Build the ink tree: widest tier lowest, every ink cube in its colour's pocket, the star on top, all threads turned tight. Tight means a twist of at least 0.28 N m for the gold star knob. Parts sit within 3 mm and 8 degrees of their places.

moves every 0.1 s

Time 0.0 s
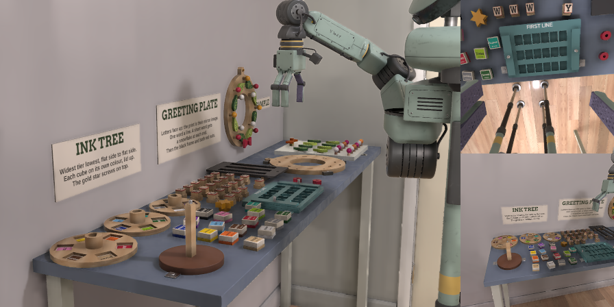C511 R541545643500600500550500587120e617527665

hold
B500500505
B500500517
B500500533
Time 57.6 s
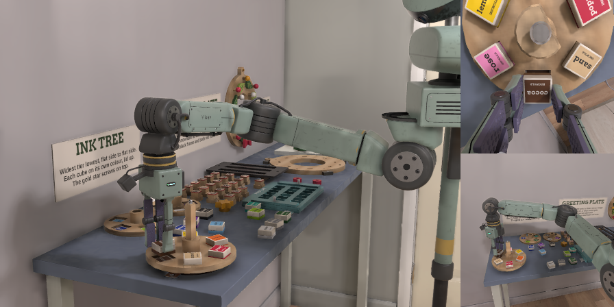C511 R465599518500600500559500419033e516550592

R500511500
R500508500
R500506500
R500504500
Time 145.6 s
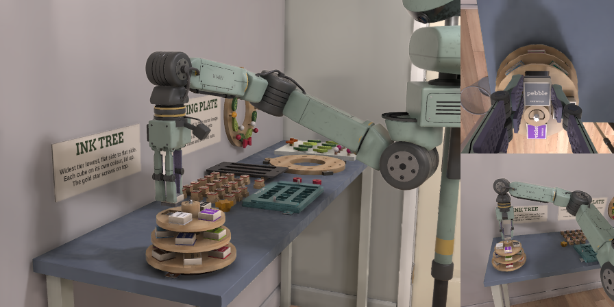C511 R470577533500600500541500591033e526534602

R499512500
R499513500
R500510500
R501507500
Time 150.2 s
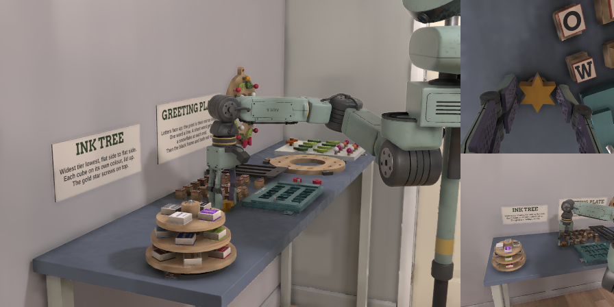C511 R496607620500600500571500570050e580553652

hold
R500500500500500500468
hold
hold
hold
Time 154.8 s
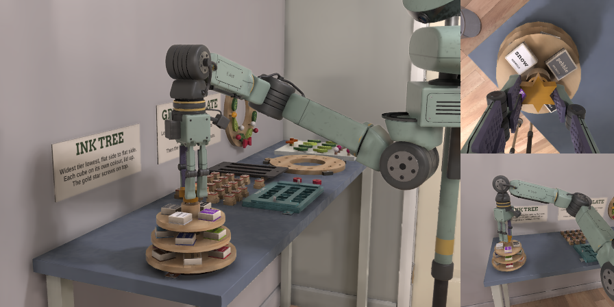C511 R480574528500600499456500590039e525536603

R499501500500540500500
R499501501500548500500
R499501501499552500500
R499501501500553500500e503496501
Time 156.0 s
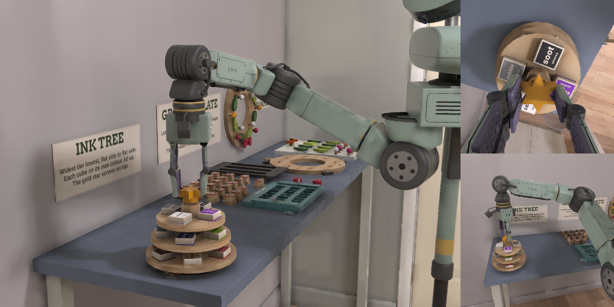C511 R479574528500600501599501484039e528530602

R501501501500553500500e500501501
R501501501500553500500e499502501
R501501501500552500500
R501501501500554500500e500499500
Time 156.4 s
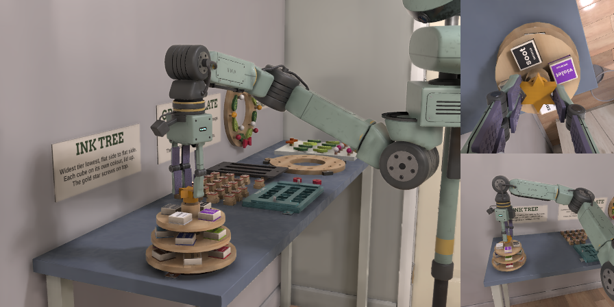C511 R479574529500600501561500421039e528530602

R501502500501554500500e500501500
R501502500501554500500e500500499
R501501500500553500500e499502500
R501501500500553500500
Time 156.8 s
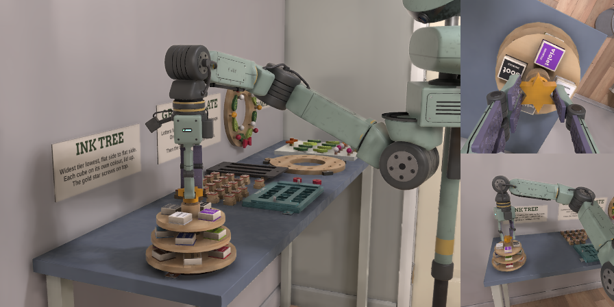C511 R480574529500600500488500401039e528530602

R501501500500554500500e498503500
R501501500501553499500
R500501500500552499500e498503500
R500501500500553499500e499502500
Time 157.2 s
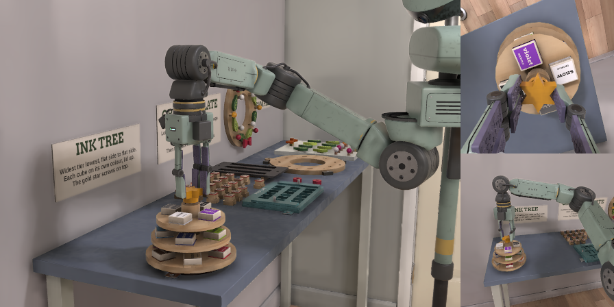C511 R480574528501600500422500437039e528530603

R500501500500553499500
R500501500500551499500e505490499
R500501500500543499500
R500501500500531499500e501498499
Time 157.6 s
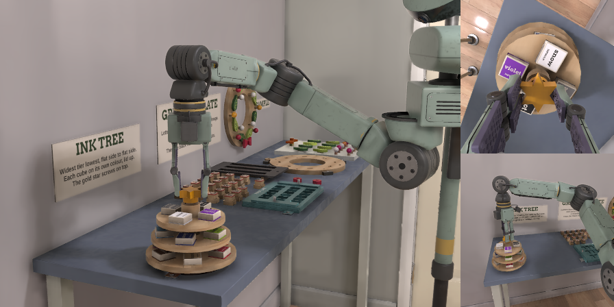C511 R480574528500600499400500503039e530527602

R500501500500517499500
hold
hold
hold
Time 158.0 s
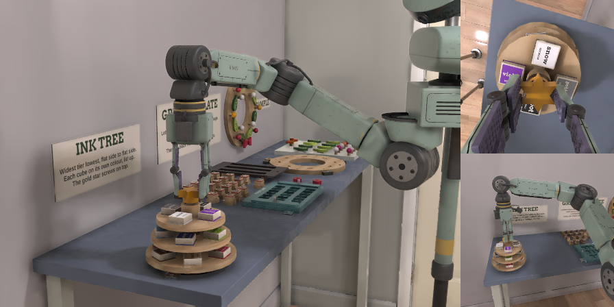C511 R480574528500600499402500518039e530527602

R500501500500500499519
hold
R500501500
hold
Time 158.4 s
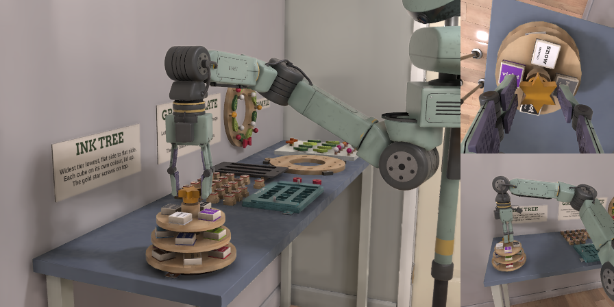C511 R480574528501600500402501518055e530527602

hold
hold
R500500500500492500500
R500500500500480500500
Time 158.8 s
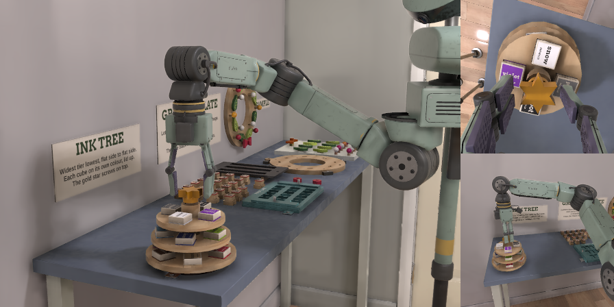C511 R480574528501600500401501514059e530527602

R500500500500466500500
R500500500500454500500e492516502
R500500501500448500500
R500500501500445500500
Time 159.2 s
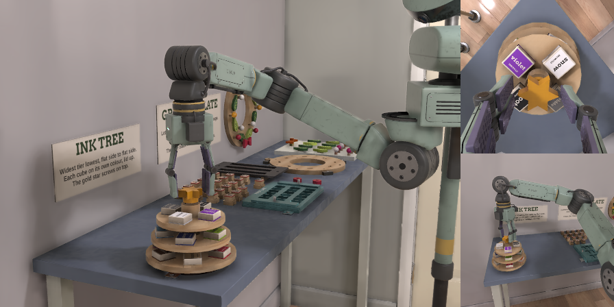C511 R480574528501600500411501455059e527533603

R500500501500445500500
R500500500500444500500
R500500500500444500500
R500500500500444500500
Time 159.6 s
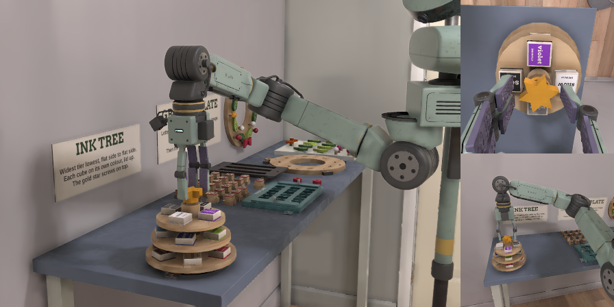C511 R480574529501600501470501405059e524538602

R499500500500445500500e499502499
R499500501500444500500
R499499501500445500500e502496501
R500500500500445500500e502497501
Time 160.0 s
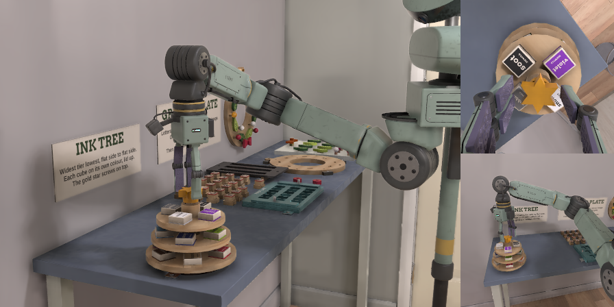C511 R479574529500600501547501412059e524539602

R500500500500444500500
R499500500500444500500e500501501
R499500499500444500500e501498501
R500500499500445500500
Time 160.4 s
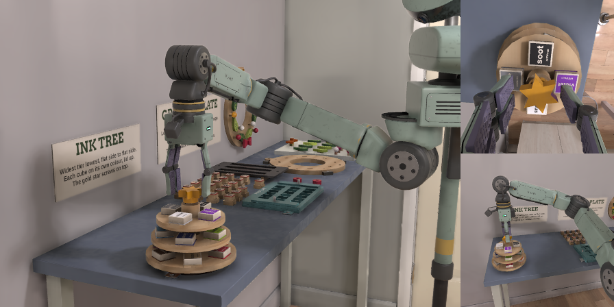C511 R479574529499600501596501473059e524539602

R500500499500445500500e500502501
R499500500500444500500e501499501
R500499500500444500500
R500500499500445500500e500500500
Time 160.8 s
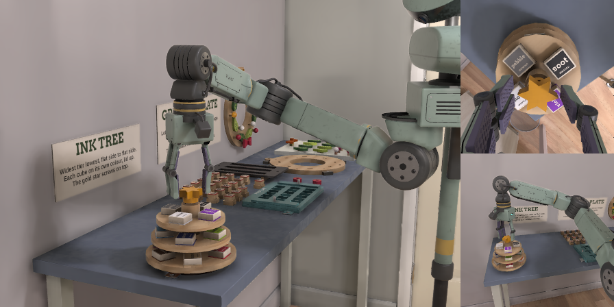C511 R479574528499600500586501550059e524540603

R500501499500445500500e501498501
R501500500500444500500
R501499500500444500500e501498501
R500500500500445500500
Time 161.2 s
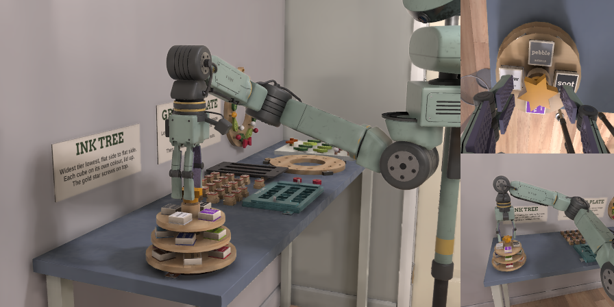C511 R479574528499600499525501597059e524540603

R500499500500451500500
R500501499500461500500e498504499
R500501500500475500500e502496500
R500500500500488500500
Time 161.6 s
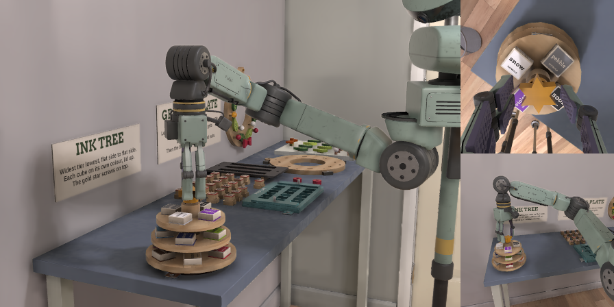C511 R479574528500600499468501595059e523541603

R500499500
hold
hold
R500500500500500500460
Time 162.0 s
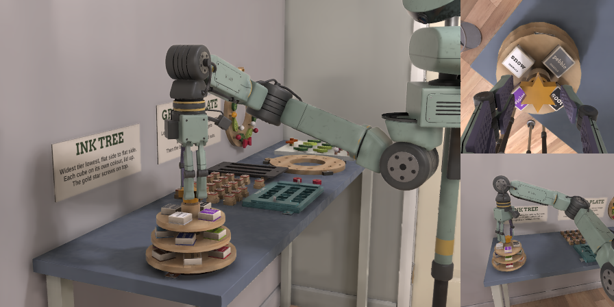C511 R479574528500600499466501594058e524540603

hold
hold
hold
hold
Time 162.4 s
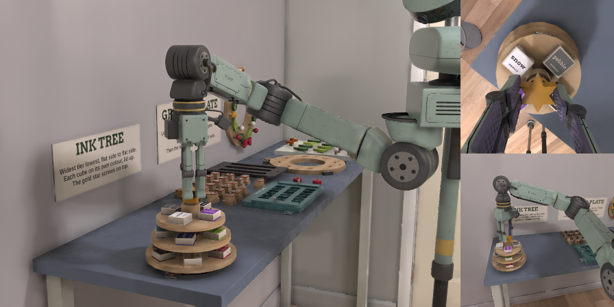C511 R479574528500600499466501594041e524540603

hold
hold
hold
hold
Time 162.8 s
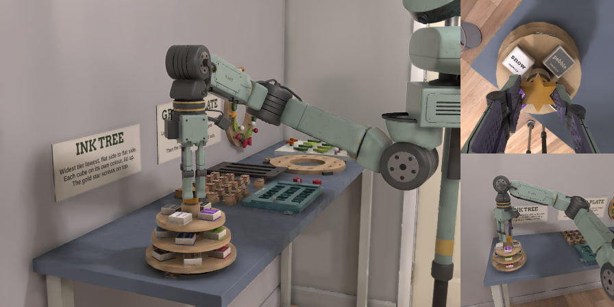C511 R479574528500600499466501594040e524540603

hold
R500500500500508500500
R500500500500520500500
R500500501500534500500
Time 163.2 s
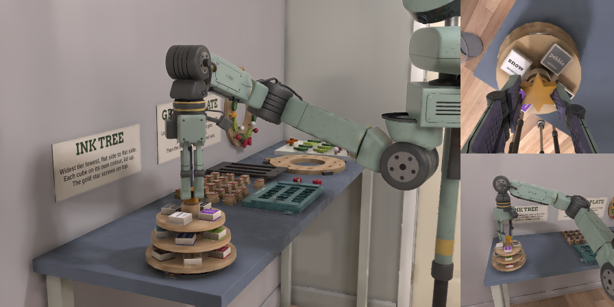C511 R479574528500600499484501599040e524539603

R499500501500546500500
R499500501500553500500
R499500501500556500500
R500500501500555500500
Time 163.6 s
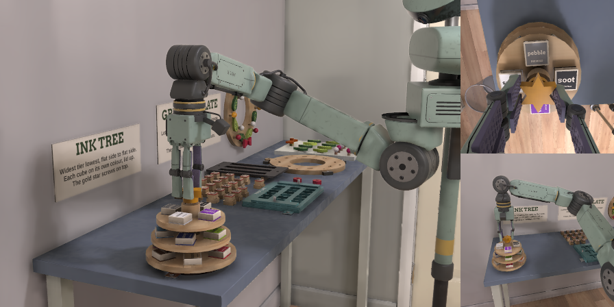C511 R479574528499600499557501582040e526534603

R500500501500555500500
R500500501500555500500e502494499
R500500501500556500500
R500500501500556499500e499501499
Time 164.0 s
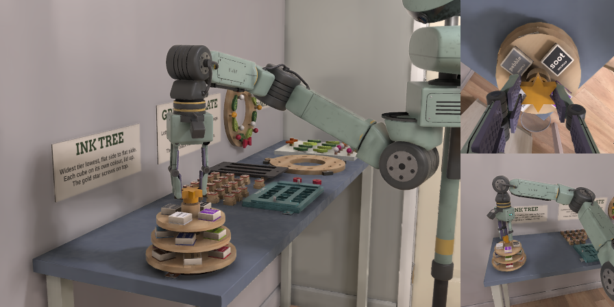C511 R479574528499600500598501518040e528530603

R500500501500555500500e499501499
R500500501500556500500e500500500
R500500501500556500500e500500500
R500500501500555500500
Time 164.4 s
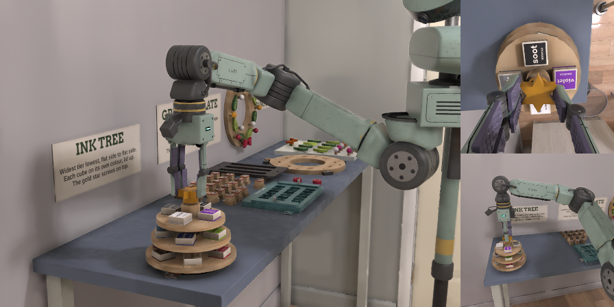C511 R479574529499600501581501442040e528530602

R500500501500556500500e499502500
R500500501500555500500
R500500501500555500500e499503501
R500500500500555500500e500501501
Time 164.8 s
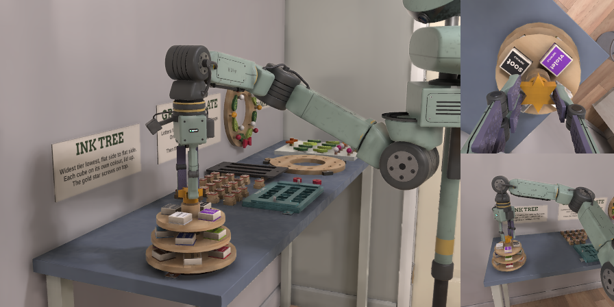C511 R480574529500600501516501401040e528530602

R500500500500555500500e500501501
R500500500500555500500e500501501
R500500500500555500500
R500500500500555500500e500501501
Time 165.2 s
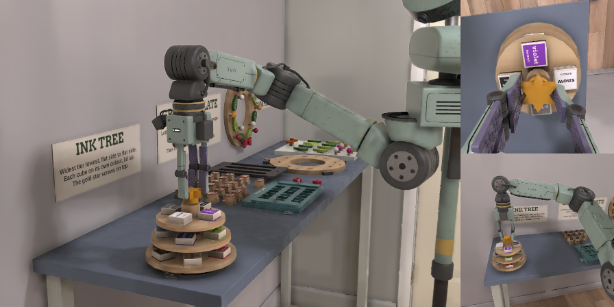C511 R480574528501600501440501420039e528529602

R500500500500555500500e500502502
R500500500500556500500e498506502
R500500500500556500500
R500500500500550500500e504493500
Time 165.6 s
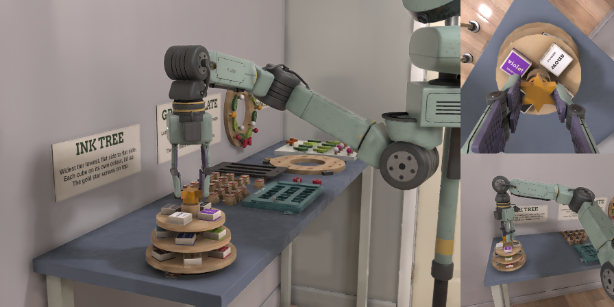C511 R480574528501600500401501486039e528530602

R500500500500538500500
R500500500500525500500
R500500500500512500500
hold
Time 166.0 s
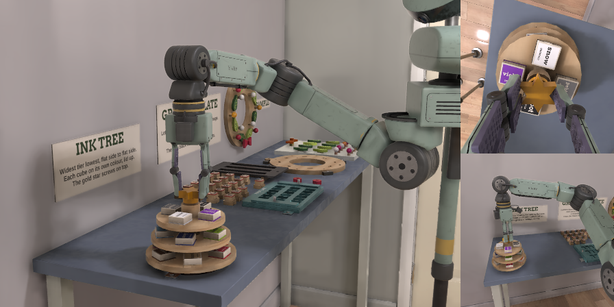C511 R480574528501600499401501517039e530527602

hold
R500500501500499500519
hold
hold
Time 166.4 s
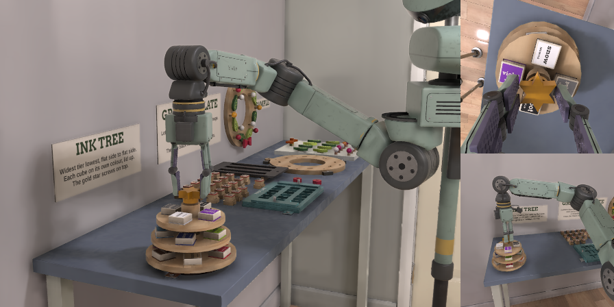C511 R480574529501600499401501516049e530527602

hold
hold
hold
R500500499500498500500
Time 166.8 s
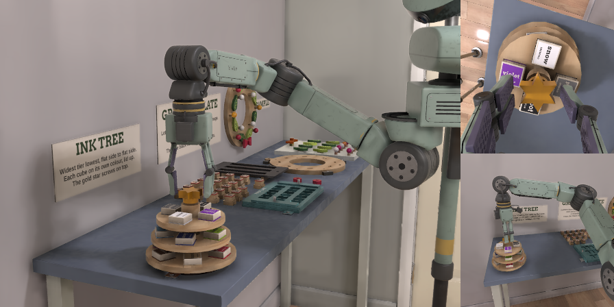C511 R480574528501600499401501516059e530527602

R500500500500487500500
R500500500500473500500
R500501501500459500500
R500501500500450500500
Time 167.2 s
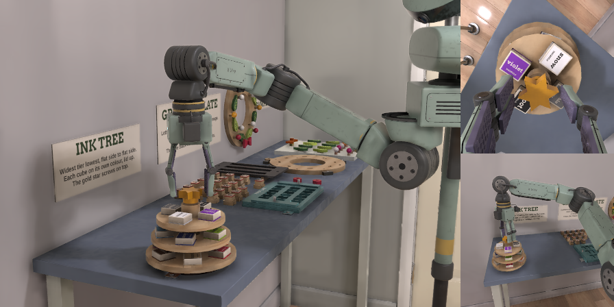C511 R480574528501600500404501472059e528530603

R500500501500446500500
R500500501500446500500e492517500
R500500501500444500500
R500500500500445500500
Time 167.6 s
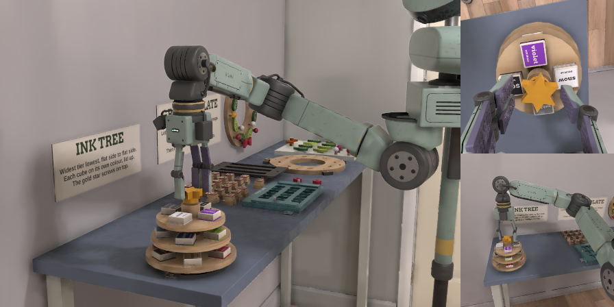C511 R480574529501600501453501412059e525537603

R500500500500445500500
R500500500500445500500e499502500
R499500500500444500500
R499500501500445500500
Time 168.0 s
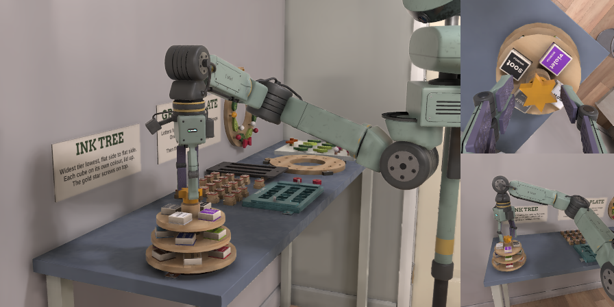C511 R479574529500600501530501405059e524539602

R499501500500445500500e502498501
R500500500500445500500
R500498500500445500500e501499501
R499500500499444500500e501497501
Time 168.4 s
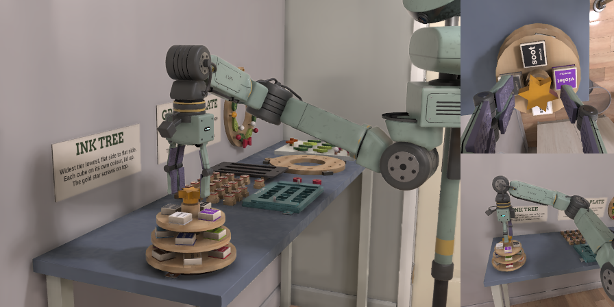C511 R479574529500600501589501455059e524540602

R499501499499444500500
R500500500500444500500e499503500
R500500499500444500500e501498500
R499500499500445500500
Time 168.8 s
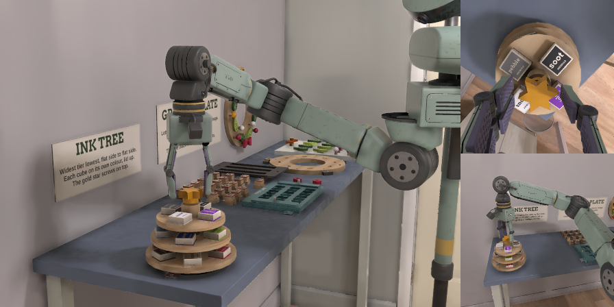C511 R479574529499600500595501532059e524539603

R500499499500444500500e499503500
R500500499500444500500e501499501
R500500500500444500500
R500500500500444500500e501499501
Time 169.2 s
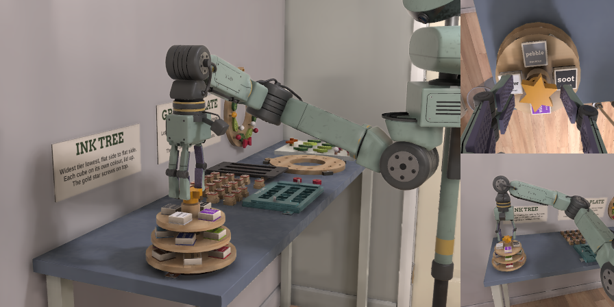C511 R479574528499600499542501591059e524540603

R500501499500445500500e501497500
R501499500500446500500
R501499500500456500500
R500501500500468500500e500502501
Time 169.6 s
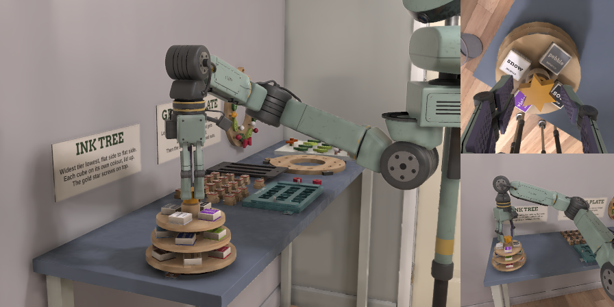C511 R479574528500600499474501597059e523541603

R500501500500482500500
hold
hold
hold
R500500500500500500460
